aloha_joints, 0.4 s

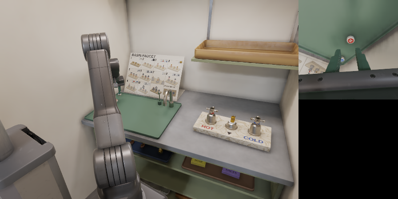R joints -50 54 57 1 50 -3, 566 509 77, 21 27 -94, -80 60 -1, 32. Torso joints 438. Camera -201 -345 609, 70 53 -47, 58 -81 -6
[-0.875, 0.939, 0.989, 0.015, 0.866, -0.060, 0.29, 0.438]

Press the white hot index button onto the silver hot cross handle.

[-0.889, 0.962, 0.962, 0.011, 0.864, -0.045, 0.29, 0.438]
